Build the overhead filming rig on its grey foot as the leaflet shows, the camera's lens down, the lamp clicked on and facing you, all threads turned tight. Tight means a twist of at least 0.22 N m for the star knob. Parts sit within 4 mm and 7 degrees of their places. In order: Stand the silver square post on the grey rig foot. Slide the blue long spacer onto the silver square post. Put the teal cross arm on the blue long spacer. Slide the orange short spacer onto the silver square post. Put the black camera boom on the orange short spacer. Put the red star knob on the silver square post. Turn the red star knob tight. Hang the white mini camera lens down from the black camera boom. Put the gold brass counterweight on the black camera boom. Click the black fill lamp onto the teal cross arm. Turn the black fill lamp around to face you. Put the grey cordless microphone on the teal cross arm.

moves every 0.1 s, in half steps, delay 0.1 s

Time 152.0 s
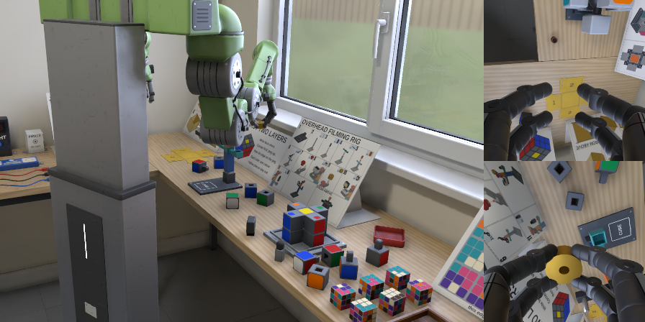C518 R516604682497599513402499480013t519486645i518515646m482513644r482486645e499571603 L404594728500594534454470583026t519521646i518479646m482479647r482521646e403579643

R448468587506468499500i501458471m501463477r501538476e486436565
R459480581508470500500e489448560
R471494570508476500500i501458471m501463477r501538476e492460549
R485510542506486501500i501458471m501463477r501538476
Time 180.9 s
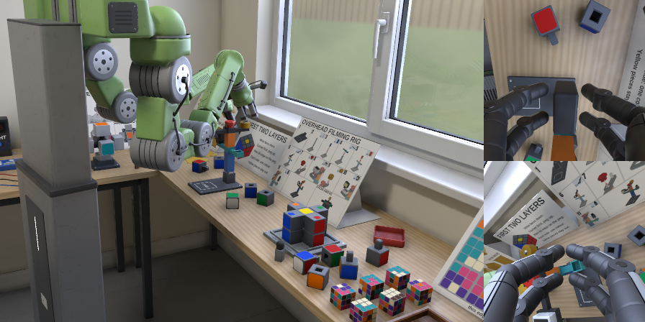C518 R507592665530574561520557420000t518494647i518509647m482512646r482491647e465589567 L480625715500600500587500549035t518526646i518475646m482474646r482526647e431578657

R456498553500452453500i500495500m500496500r500504500
R456498553499454451500m500495500
R457498555499454449500m500495500
R457500557498456447500t500504498i500493497m500496498r500505498
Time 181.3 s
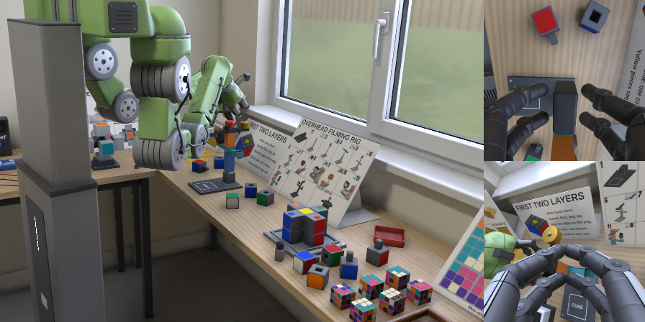C518 R497592677531564570564541435000t518494647i518507648m482508647r482494647e461591569 L480625715500600500587500549035t518526646i518474646m482474646r482526647e431578657

R459504556498458447500t500505498i500492497m500495498r500507497
R469510556500462447500
R481520553499468451500t500505498m500495498
R494526544499480469500i500493497
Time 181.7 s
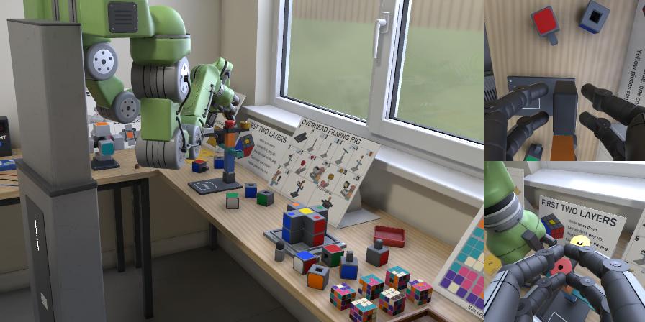C518 R490593690532553578590508458000t518494647i518506648m482508647r482495647e458593572 L480625715500600500587500549035t518526646i518474646m482474646r482526647e431578657

R505526530502492489500m500496498
R509516512i500494497
R504506501502500500500t500504498
hold
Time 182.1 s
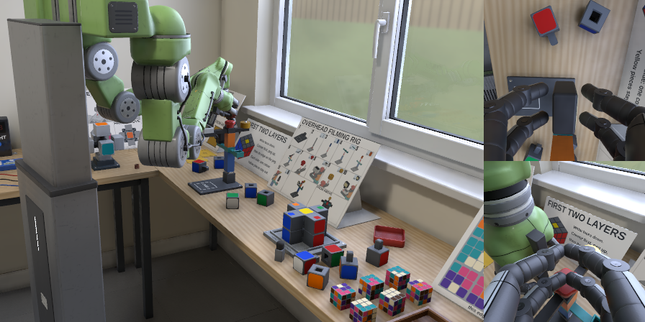C518 R490597697532550581593500463000t518494647i518506647m482508647r482495647e458594575 L480625715500600500587500549035t518526646i518474646m482474646r482526647e431578657

hold
R501498496
hold
R502498498m500496498r500505497 L499498496
R502498500i500495497
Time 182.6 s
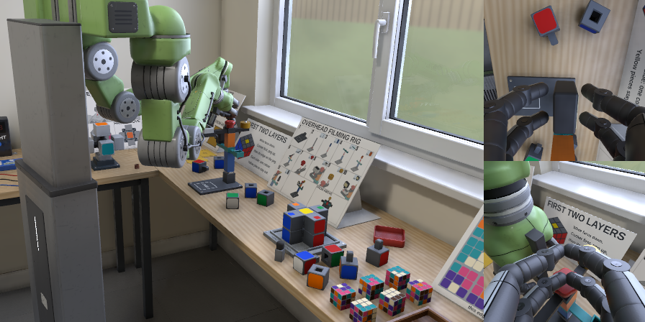C518 R490598696532550581593500463000t518494647i518506647m482508647r482495647e458594575 L480625715500600500587500549035t518526646i518474646m482474646r482526647e431578657

R502498498t500503498
hold
hold
hold
R499504496r500504498 L501498496500502500500t500495500i500505500m500505500r500494500
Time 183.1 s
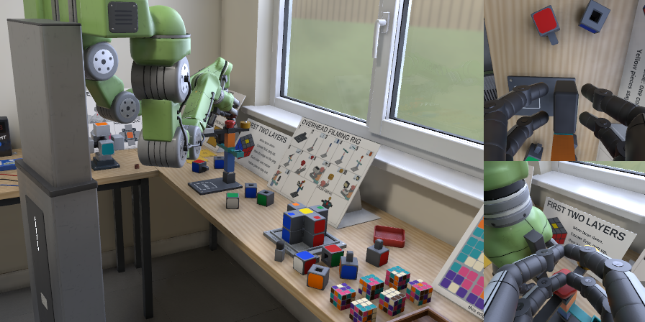C518 R490598697532550581593500463000t518494646i518506647m482508646r482496646e458594575 L480625715500600500587500549035t518526646i518474646m482474646r482526647e431578657

R499510496 L502498498t500490500i500511500m500510500r500489500
R499512496 Lt500497500i500506499m500506499r500493499
R499508496t500503498i500496498 Lt500487495i500521492m500520493r500479492
R498506498 Lt500495498i500508497m500506498r500492497
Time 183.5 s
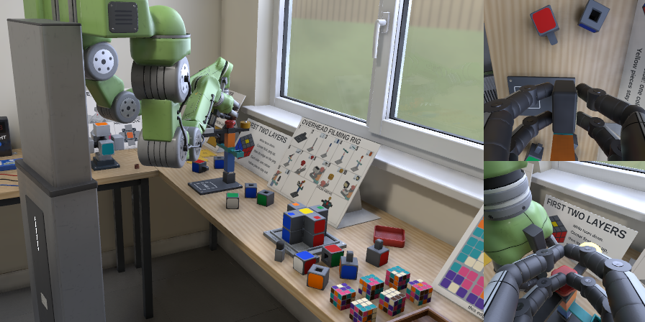C518 R490600696532550581593500463000t518494646i518506647m482508646r482495646e458595574 L480625715500600500588500548022t518519646i518481646m482481646r482519647e431578657

R498504498m500497498 Lt500484494i500523490m500522491r500476489
R500504498t500502499 Lt500473487i500537479m500536480r500462478
R500504498 Lt500470484i500542474m500541475r500457473
R500506498
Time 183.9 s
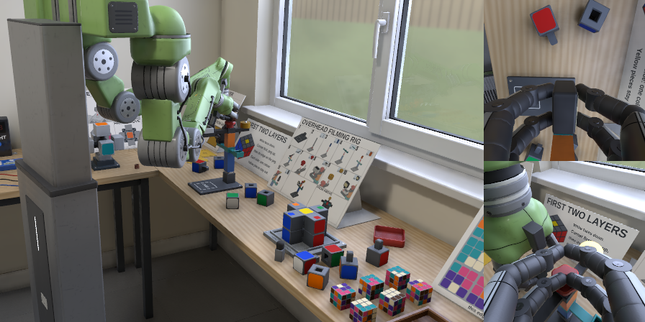C518 R490601697532550581593500463000t518494646i518506646m482508646r482495646e458596574 L480625715500600500588500548017t518517645i518483645m482483645r482517646e431578657

R500508498
L499492496
R502510498 L500490498
L502488498
R500510498 L500484498
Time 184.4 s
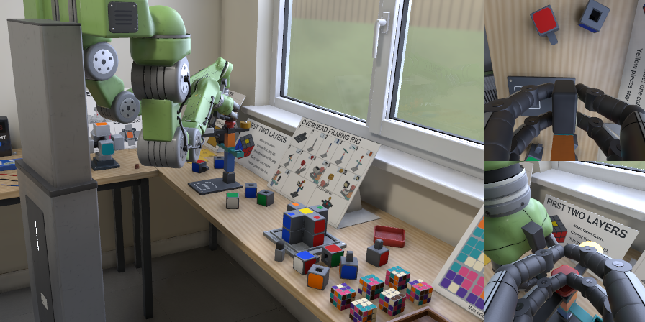C518 R490601697532549581593500463000t518494646i518506646m482508645r482496646e458596574 L480625715500600500588500548017t518516645i518483645m482483645r482516646e431578657

L500482498
Rr500503499 L500480498
R498512498 L500478498
R498512498498498502500m500497499 L498476498
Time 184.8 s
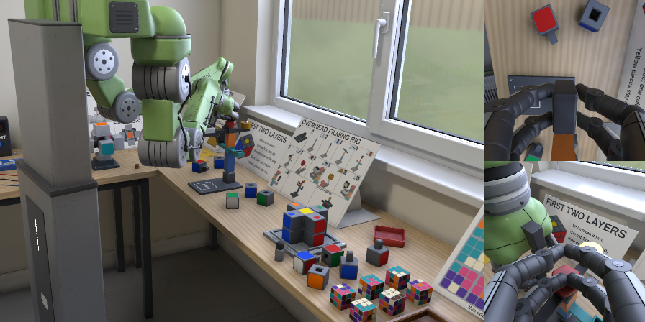C518 R491601697532549581593500463000t518494646i518506646m482509645r482496645e458596574 L481625715500600500588500548017t518517645i518483645m482484645r482517646e431578657

Rr500502499 L498474498
L497488497i500541475r500459474
L500498498
L502498498
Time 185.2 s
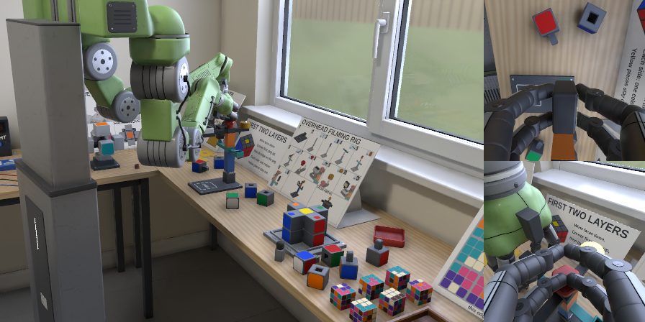C518 R490601697531549581593500464000t518494646i518506646m482508645r482496645e458596574 L480621715500600500588500548017t518517645i518483645m482483645r482517646e431575658

Rr500502499 L501496496
L499494496
hold
Lt500472485i500540475m500539476
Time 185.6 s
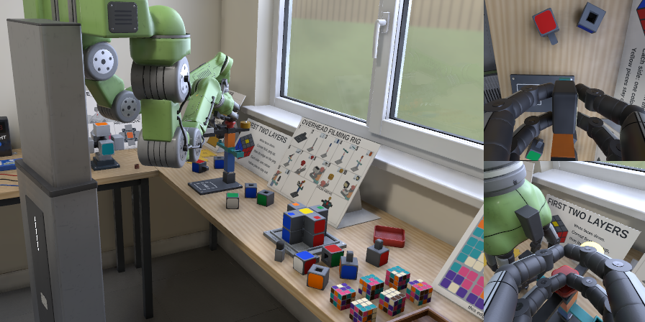C518 R490601697531549581593500464000t518494646i518506646m482508645r482496645e458596574 L480620715500600500588500548017t518517645i518483645m482483645r482517646e431575658

hold
Rm500498500
R499508496t500501499i500497499m500499500r500502499
R497492488t500495500i500504500m500505501r500495501
R497476478498502502500t500483501i500517501m500516502r500482502
R511468459498508509500t500476500i500525501m500522501r500474501
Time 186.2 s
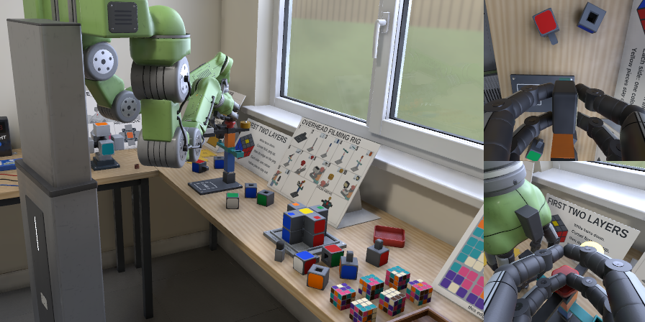C518 R490601696531550581593500464000t518492646i518507646m482509645r482495646e458596574 L481620715500600500588500548017t518517645i518483645m482483645r482516646e431575658

R525474439494514518500t500481500 L499494496500498500500
R542490423489522525500t500491500m500510500 L499484496500492500500
R553504414486530530500i500504499r500496500 L497476497500482500500
R556514412485534532500i500500499m500501500 L493476497500460500500
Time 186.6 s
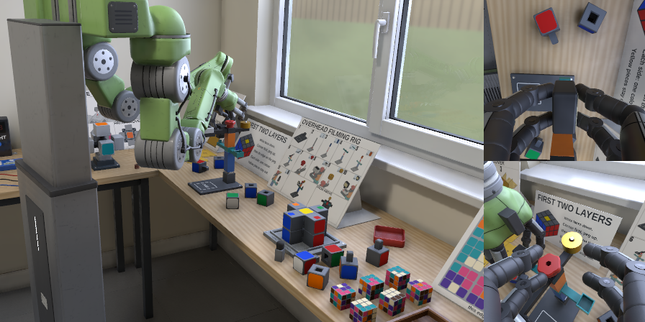C518 R495596685533557576589509455045t518469646i518530647m482530646r482470647e460594570 L481619715500600500586500550017t518517645i518483645m482483645r482516646e431574658

R556518412485536532500t500501500 L492478500500440500500
R556520410484538530500m500499500r500501500 L492480500500430500500
R556518410484540528500t500501500 L491482498500426500500e499496504
R556516410483540526500t500501500i500499500 L489482496500426500500
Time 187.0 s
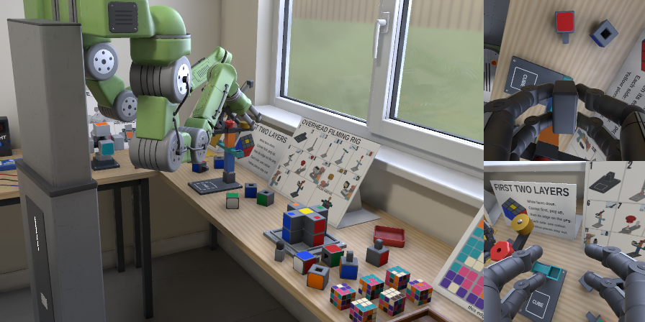C518 R507601666535572560571522433045t518469647i518530646m482531647r482469647e463593564 L479615715500600500561500579017t518517645i518483645m482483645r482516646e431574658

R556518410485542524500 L487482497500426500500
R556522410484544522500t500501500m500499500r500501500 L489484498500426500500
R556518412484544520500i500499500 L494480499500426500500
R556520412484544518500e522494499 L502482500500426500500
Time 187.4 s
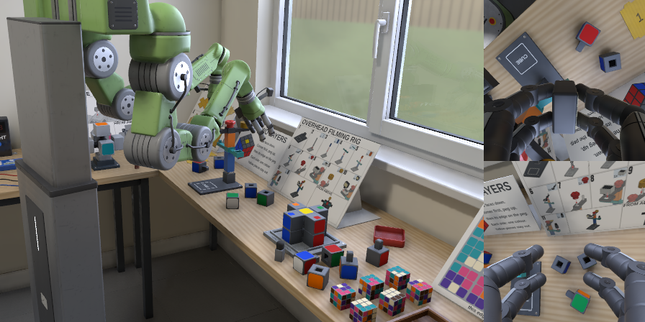C518 R521605645537584539539524411043t518470647i518530646m482529647r482470647e467589560 L477611715501600500503500600017t518517645i518483645m482483645r482516646e430574659

R556520410483546516500 L508484498498426500500
R558520409485546514500 L512486497498426500500
R558516411484546512500 L514486497500426500500
R556520410484546510500 L511498495500426500500
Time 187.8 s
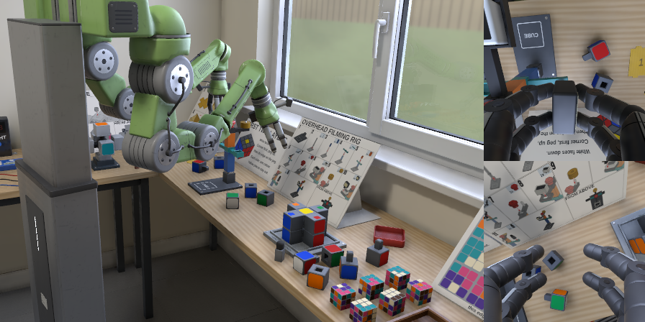C518 R531609628536591521510518402042t518471647i518529646m482529647r482471647e470588559 L478608716501600500456501590017t518517645i518483645m482483645r482516646e432573660

R556518410483548508500 L511506495500426498500
R556520412483548506500 L505512497500426498500
R553518416484544503500 L502516498500426500500
R540514434488534501500 L497518497500426500500
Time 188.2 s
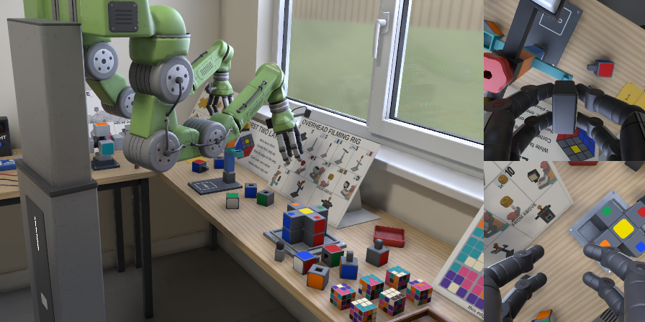C518 R543614609533594499476507403042t518471647i518529646m482529647r482471647e475586558 L481609715501600500415501553017t518517645i518483645m482483645r482516646e434575661

R528510453490526500500 L497516497500426500500
R515504474 L497516497500426500500
L497516497500426498500
L497518497500426498500
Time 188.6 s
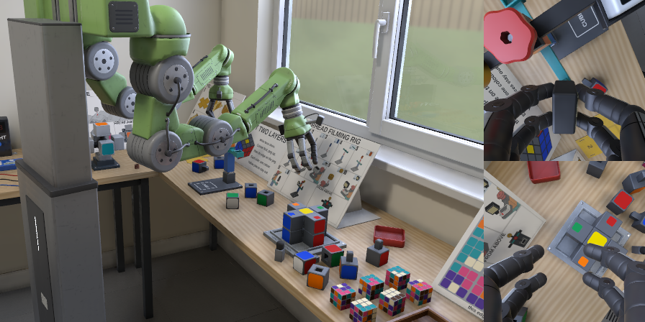C518 R550616598531594486458500409042t518471647i518529646m482529647r482471647e478584557 L481614715501600500400501501017t518517645i518483645m482483645r482516646e434579661

L498518498498432500500
L498520498498454500500
L497524497500478500500
L497516497502492500500
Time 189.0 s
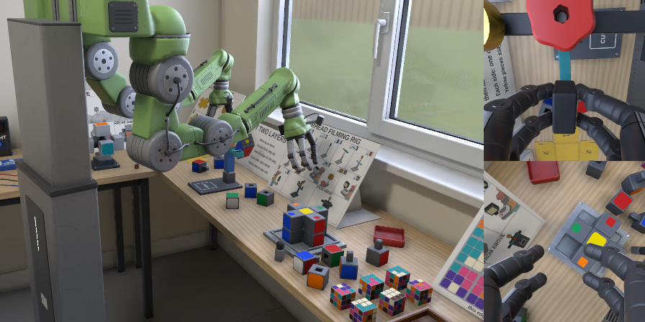C518 R550616598531594486458500409042t518471647i518529646m482529647r482471647e478584557 L481618715501600499410500456017t518517645i518483645m482483645r482516646e434583661

hold
hold
hold
hold
R498500498
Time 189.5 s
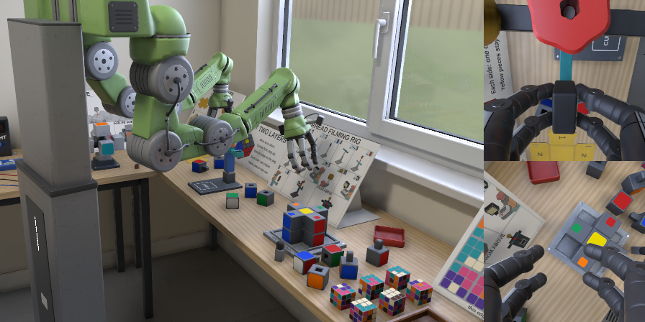C518 R550616598531594486458500409042t518471647i518529646m482529647r482471647e478584557 L481621715501600500412501453017t518517645i518483645m482483645r482516646e433586660

R496500499
hold
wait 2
L498500498498498500500
L498502498
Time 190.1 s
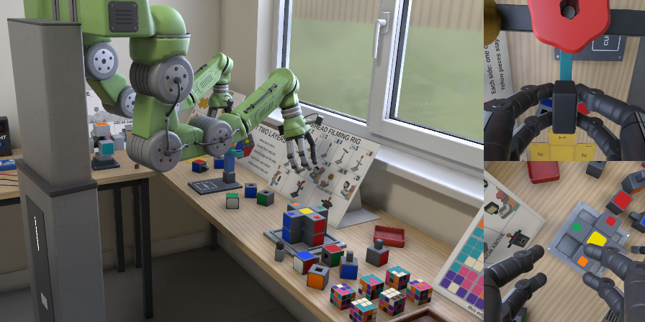C518 R549616598531594486458500409042t518471647i518529646m482529647r482471647e478584557 L481621715501600500412501453017t518517645i518483645m482483645r482516646e433586660

L498508498
L497514497500500498500
L497518497e495508497
L497518497e498506498
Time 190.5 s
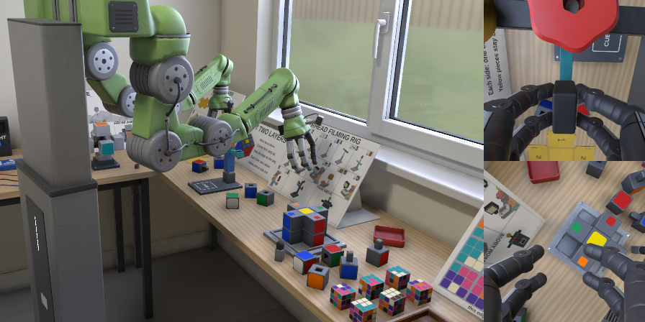C518 R549616599531594486458500409042t518471647i518529646m482529647r482471647e478584557 L481623715501600499412500452017t518517645i518483645m482483645r482516646e433587661

L497524495e497510497
L500520498e500510498
L499522496e500512498
L499528494e499516496
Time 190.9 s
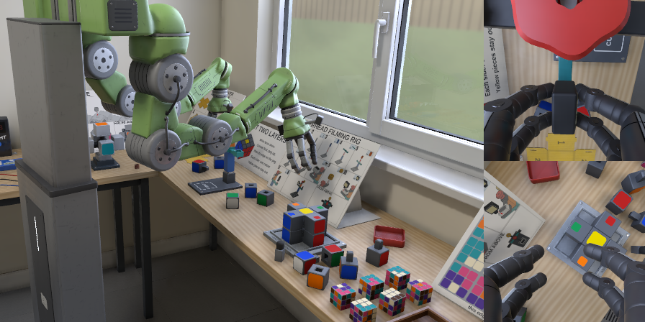C518 R549616598531594486458500409042t518471647i518529646m482529647r482471647e478584557 L480625716502600500412501452017t518516645i518483645m482483645r482516646e432588660

L501528494t500471484i500541474m500540475r500459474e499514494
Le499512494
hold
hold
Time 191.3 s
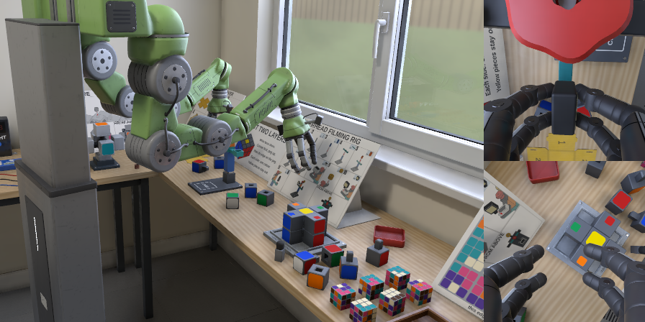C518 R549616598531594486458500409042t518471647i518529646m482529647r482471647e478584557 L480626716502600500412502452017t518516645i518483645m482483645r482516645e432588660

L498506490500498500500
L495488489502494500500
L498486492
hold
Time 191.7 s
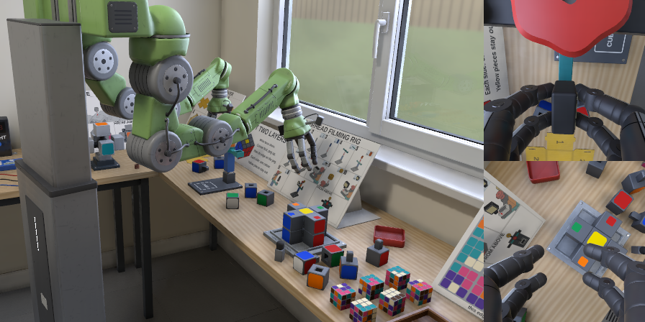C518 R550617599531594486458500409042t518471647i518529646m482529647r482471647e478585557 L480625715502600501413502450017t518516645i518483645m482483645r482516645e432589659

L497490497502500500500
hold
hold
hold
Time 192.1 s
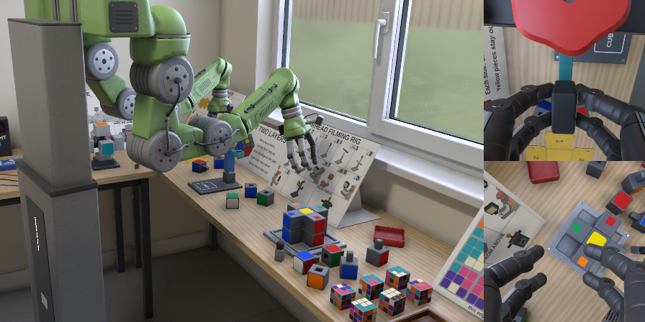C518 R549616598531594486458500409042t518471647i518529646m482529647r482471647e478584557 L480625715502600501413502450017t518516645i518483645m482483645r482516645e432589659

Rt500497500i500503500m500503500r500497500e503502503 L498494498t500478489i500533482m500532483r500467482e500490500
Rt500495500i500505500m500505500r500495500 L498496498t500492497i500512496m500512496r500488496
L497500497t500501500i500500501m500500501r500500501
L499502496t500501500i500499500m500499500r500501500
